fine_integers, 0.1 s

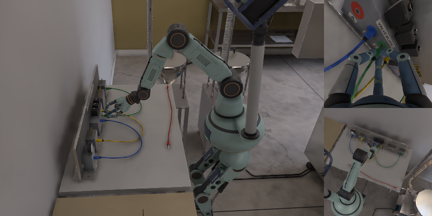R 619 -59 915, 79 -8 -61, 21 -90 39, 13, tips 0 -14 150, 14 7 147, -11 8 151. Base. Camera 437 1266 1856, -7 -82 -57, -100 7 2
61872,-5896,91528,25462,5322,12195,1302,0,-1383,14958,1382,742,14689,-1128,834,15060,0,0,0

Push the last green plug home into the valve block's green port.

62210,-5967,91560,25452,5321,12207,0,0,-696,14687,1375,731,14692,-354,-195,14562,6,2,2
